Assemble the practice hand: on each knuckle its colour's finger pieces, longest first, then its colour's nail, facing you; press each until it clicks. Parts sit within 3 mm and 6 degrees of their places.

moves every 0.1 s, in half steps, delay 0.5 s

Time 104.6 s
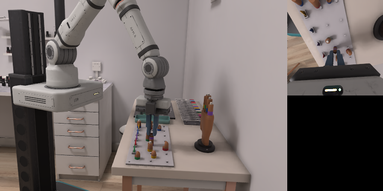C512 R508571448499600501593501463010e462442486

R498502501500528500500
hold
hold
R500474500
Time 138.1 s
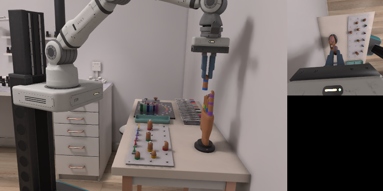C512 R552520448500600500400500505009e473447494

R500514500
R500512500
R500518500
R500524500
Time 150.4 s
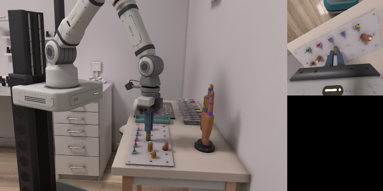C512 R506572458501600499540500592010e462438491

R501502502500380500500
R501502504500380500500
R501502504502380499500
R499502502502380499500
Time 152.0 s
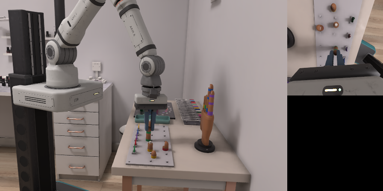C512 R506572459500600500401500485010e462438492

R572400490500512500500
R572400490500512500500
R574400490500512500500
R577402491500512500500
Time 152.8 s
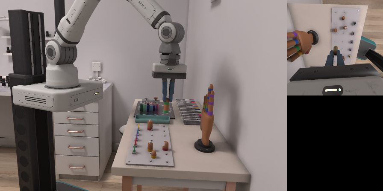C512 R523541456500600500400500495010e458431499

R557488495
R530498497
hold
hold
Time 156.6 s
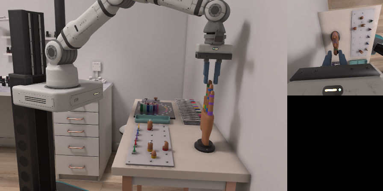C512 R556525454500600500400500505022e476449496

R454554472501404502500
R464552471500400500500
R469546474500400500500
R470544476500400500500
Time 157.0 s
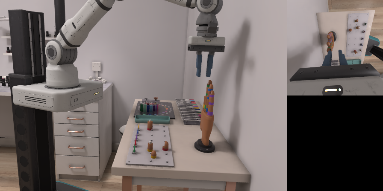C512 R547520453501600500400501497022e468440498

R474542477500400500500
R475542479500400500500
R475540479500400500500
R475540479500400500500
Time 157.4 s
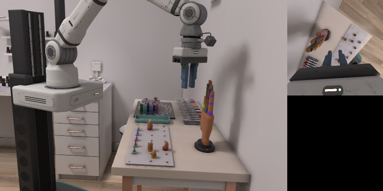C512 R536530448501600500421500439022e463437495

R474538477500400500500
R473540479500400500500
R475540479500400500500
R475540479500400500500
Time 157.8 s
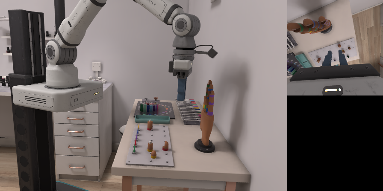C512 R530539443500600500480500402022e463439492

R474542477499400498500
R472544477499400498500
R469546474500400500500
R469548474500400500500
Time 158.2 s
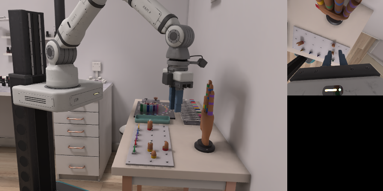C512 R525547439500600500549500413022e462441488

R466552471500400500500
R465554469500406500500
R468548472500430500500
R475538479500456500500
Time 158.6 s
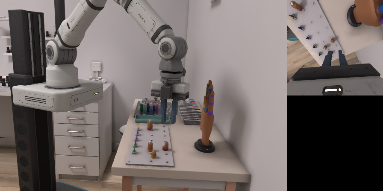C512 R519556434500600500594500466022e462444484

R486522488500478500500
hold
hold
R500498500
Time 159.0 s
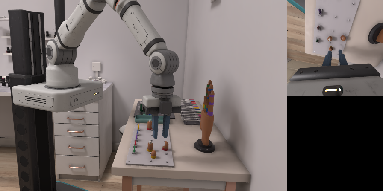C512 R513565429500600500596500527022e462449478

R498500501
R498512501
R498524501
R498528501
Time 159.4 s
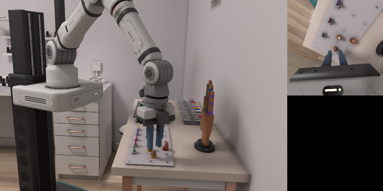C512 R509573425500600500585500553022e462452475

R498524501
hold
R500504500
hold
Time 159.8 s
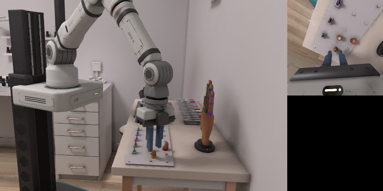C512 R509574425500600500585500553022e462452474

R500500500500500500490
hold
hold
hold
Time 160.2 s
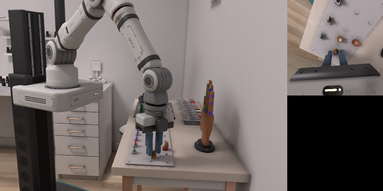C512 R509578425500600500585500553022e463455473

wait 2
R500502500
R500508500
R500510500500500500488
hold
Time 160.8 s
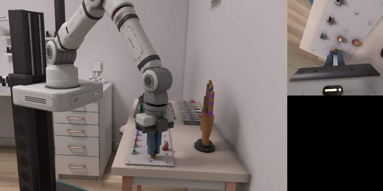C512 R509578425500600500585500553012e463455473

hold
hold
hold
hold
hold
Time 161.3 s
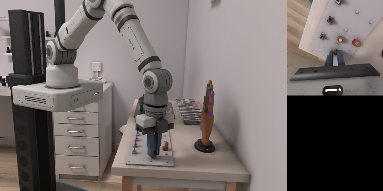C512 R509579425500600500585500553012e463455473

hold
R500484500
R499462502
R496440514
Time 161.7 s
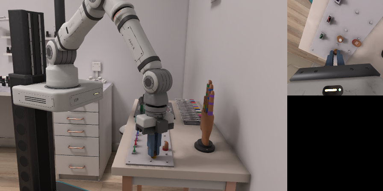C512 R509579425500600500585500553010e463455473

R492434528500498500500
R487450546500494500500
R484472557500494500500
R484488555501496502500
R488494541
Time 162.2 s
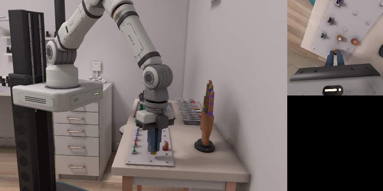C512 R509574425500600500585500553010e462453474

R494498521500498500500
R498498507
hold
hold
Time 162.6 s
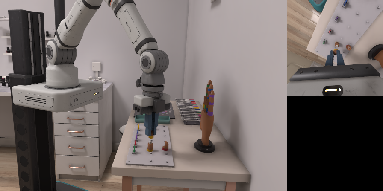C512 R506565435500600499583500556010e459443481

R503506495
R505512490
R507516488
R505516490
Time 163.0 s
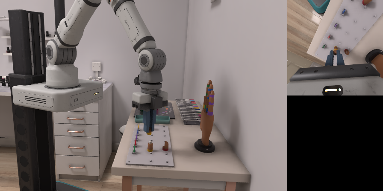C512 R505565439500600499582501557010e458440484

R502516493
R501516498
R500514500
R500512500
R498514501
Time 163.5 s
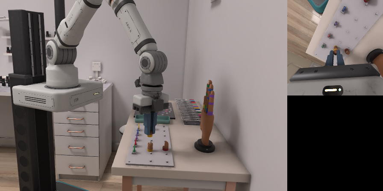C512 R506567437499600500582501557010e459442482

R500516500
hold
hold
R500514500
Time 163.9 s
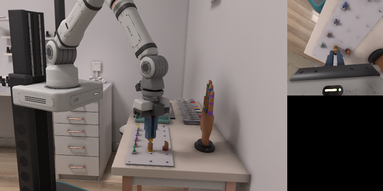C512 R506570436500600499582501557010e460444481

R500520500
R500524500
R500528500501500502500
R500530500
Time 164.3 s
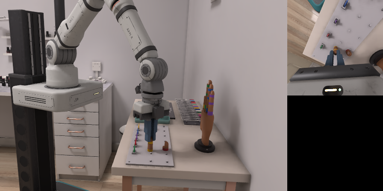C512 R506572436500600499582501557010e461445480

hold
hold
R498516501
R498504501500508500500
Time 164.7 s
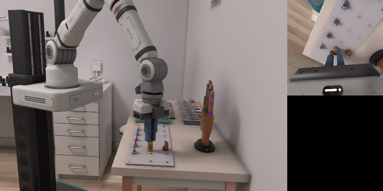C512 R506572436500600499582501557010e461446480

R498502501500548500500
R496502501500590500500
R499502502501614502500
R499502502501620502500
R499502504500620500500
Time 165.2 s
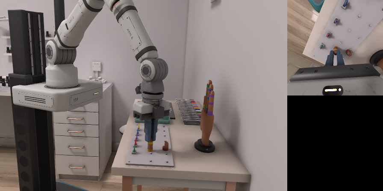C512 R506572436499600499582501557010e461446480

R497502503500620500500
R499502502500620500500
R501502504500620500500
R501502504500620500500
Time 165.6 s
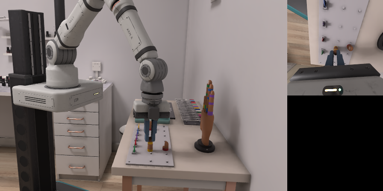C512 R506572437499600500600501508010e461446480

R503502503501612502500
R502502501501572502500
R500502500500528500500
hold
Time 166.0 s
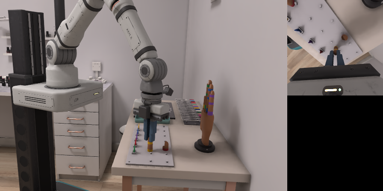C512 R506572437500600501571501430010e461445480

R500502500500500500500
R500502500
hold
R500502500500506500500
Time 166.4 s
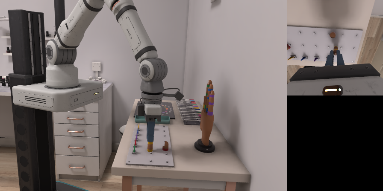C512 R506572438500600501507501400010e461445480

R500502500500546500500
R502502499500590500500
R502502499501614502500
R502502499501618502500
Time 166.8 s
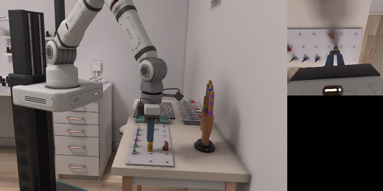C512 R506572438500600501504501400010e461445480

R502502499498620501500
R502502499498620501500
R502502499500620500500
R501502498500620500500
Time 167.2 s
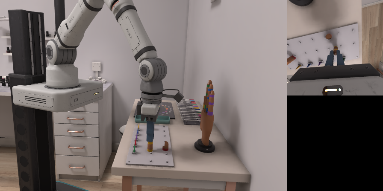C512 R506572438501600501473501404010e461445480

R501502498500620500500
R501502498501612502500
R501502498501572502500
R500502500500528500500
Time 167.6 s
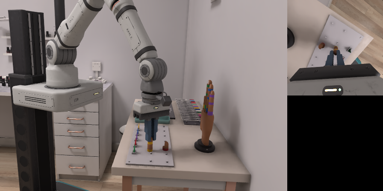C512 R507572438501600500410501457010e461445481

hold
R500502500500500500500
hold
hold
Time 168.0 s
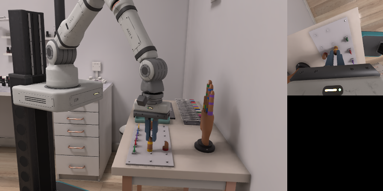C512 R507572437501600500407501538010e461445481

R500502500500544500500
R499502498500588500500
R498502499498610501500
R497502497498612501500
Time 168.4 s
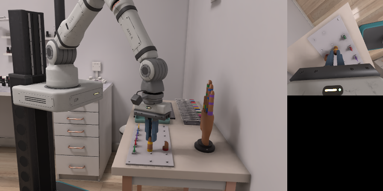C512 R507572437501600499413501550010e461445481

R498502499500612500500
R498502499501612502500
R498502499501614502500
R498502499500606500500
